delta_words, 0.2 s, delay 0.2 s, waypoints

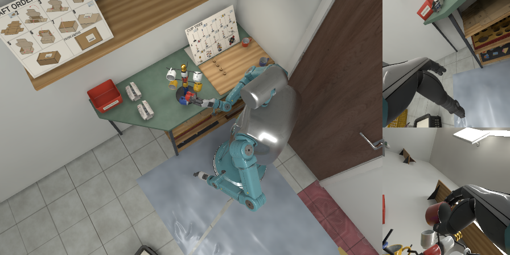R -38 1562 807, -85 6 52, -38 -76 -53, 51, tips 15 12 124, 24 77 125, 7 77 125. L 26 1852 339, 0 100 0, 89 0 -46, 96, tips 15 12 123, 21 -106 124, 4 -106 125. Base. Camera 2586, -3 93 36, 100 3 0

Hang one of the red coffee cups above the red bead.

R left 54 away 13 tipaway 6 ccw 10 tipleft 1 close 14t500516498i499492499m500492498 L right 0i500500500m500500500 B500500500
